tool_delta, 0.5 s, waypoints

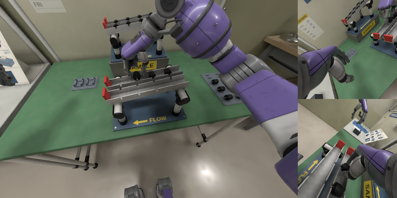R -49 241 307, 0 100 0, -99 0 -17, 13, tips 15 26 124, 15 65 126, 7 45 64, -10 42 56. L -385 180 168, 0 100 0, -10 0 -100, 46, tips 15 -16 124, 24 -77 125, 7 -77 126, -10 -40 66. Base. Head -11 52. Camera 1277, 0 79 61, 100 0 0

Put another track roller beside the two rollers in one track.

R498501505500498502487t501513497i502486495m500500500r500500500 L500499500500500500501t500501500i500501500m500501500r500500500 B499500500 E500500
